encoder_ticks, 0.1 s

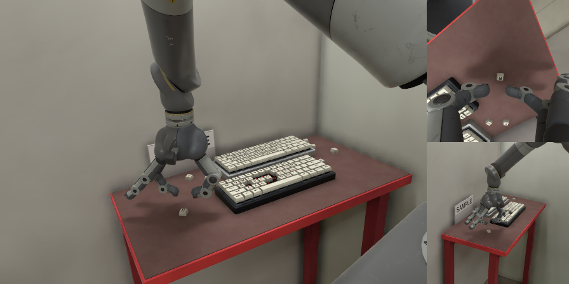R joints -28 45 -40 103 29 53 -89, 617 -7 49, 4 3 -100, 75 66 5, 30, tips 0 -28 158, 30 121 160, 0 25 160, -30 119 162. Torso joints 740. Camera 44 319 443, 75 -55 -38, -61 -79 -8
1724,2564,1598,3221,2374,2650,1038,30,0,-28,158,30,121,160,0,25,160,-30,119,162,740

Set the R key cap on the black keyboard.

1714,2591,1600,3211,2395,2640,1067,30,0,-27,158,30,125,156,0,25,160,-30,124,157,740
